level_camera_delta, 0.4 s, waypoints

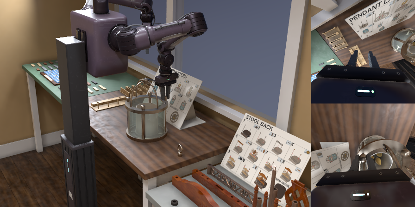R 52 768 1955, 0 100 0, -79 0 -61, 22. L -51 624 2357, 0 100 0, 6 0 -100, 32. Base. Camera 990, 0 38 92, 100 0 0

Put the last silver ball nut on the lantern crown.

R499504501501431500478 L500500500500500500500 B500500500
